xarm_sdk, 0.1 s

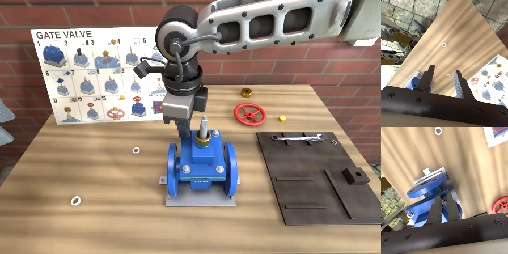R 390 14 159, 0 0 -100, 98 -21 0, 12. L 301 284 274, 0 0 -100, 87 50 0, 43. Base. Head 0 49. Camera 118 0 477, 66 0 -75, 0 -100 0
right.set_servo_cartesian([389.8, 14.0, 159.5, 179.9, 0.1, 78.0])
right.set_gripper_position(93)
left.set_servo_cartesian([301.1, 283.8, 273.6, 179.9, 0.0, 119.8])
left.set_gripper_position(330)
base.move(0.0, 0.0, 0.0)
head.move(0.0, 48.7)

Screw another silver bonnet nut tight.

right.set_servo_cartesian([392.8, 13.0, 158.4, 179.9, 0.1, 49.5])
right.set_gripper_position(54)
left.set_servo_cartesian([301.1, 283.7, 273.6, 179.9, 0.0, 119.8])
